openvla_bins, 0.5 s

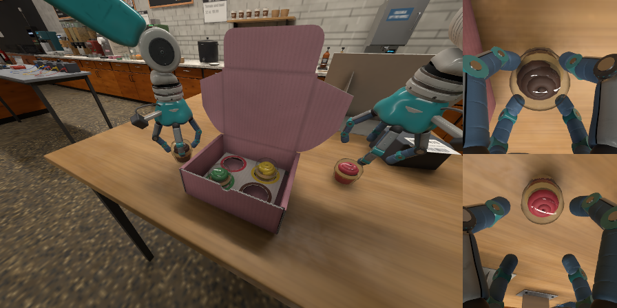R 295 -13 332, -3 64 77, -76 -51 40, 73, tips 0 -43 123, 43 0 123, 0 43 123, -43 0 123. L -136 -22 417, 0 81 59, -95 19 -26, 51, tips 0 32 123, 32 0 123, 0 -32 123, -32 0 123. Base. Head 5 36. Camera 1150, 0 -81 -58

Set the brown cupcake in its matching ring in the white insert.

128 128 128 128 128 128 150 128 128 128 128 128 128 128 128 128 128 128 128 167 94 67 127 132 131 72 128 128 128 128 128 128 128 128 128 128 128 128 128 128 128 128 128
